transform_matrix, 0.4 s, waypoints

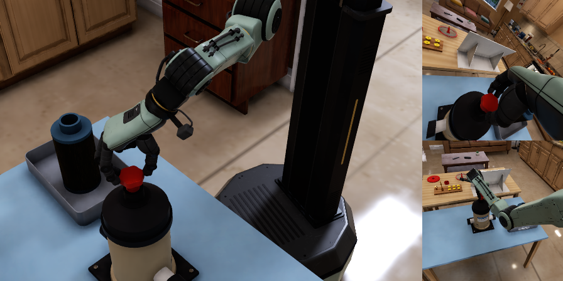R 675 327 351, 0 0 -100, 91 -41 0, 43, tips 11 24 148, 32 86 150, 8 86 150, -13 52 68. Camera 903 1094 1155, -35 -65 -67, -88 47 1
matrix: 0.405 0.914 0.003 0.675 0.914 -0.405 0.001 0.327 0.002 0.002 -1.000 0.351; gripper: 0.043; thumb: 0.011 0.024 0.148; index: 0.032 0.086 0.150; middle: 0.008 0.086 0.150; ring: -0.013 0.052 0.068

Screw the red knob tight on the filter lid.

matrix: 0.413 0.908 0.075 0.660 0.895 -0.420 0.151 0.319 0.168 0.004 -0.986 0.397; gripper: 0.062; thumb: 0.018 0.015 0.149; index: 0.031 0.098 0.150; middle: 0.008 0.098 0.150; ring: -0.013 0.050 0.074
